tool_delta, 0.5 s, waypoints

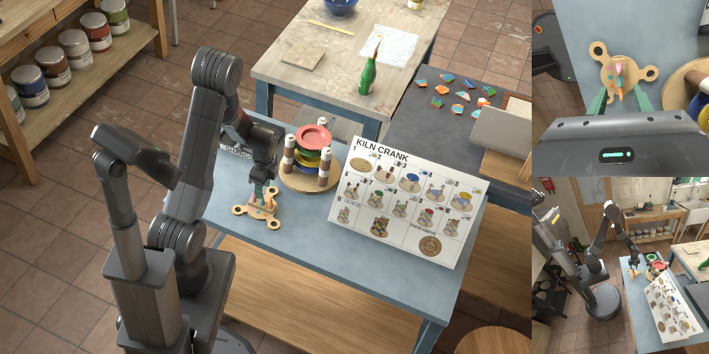R 33 1430 1221, 0 100 0, 43 0 90, 46. Base. Camera 1531, 2 75 66, 100 -3 0

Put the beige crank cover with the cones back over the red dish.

R500500576500500501500 B500500500
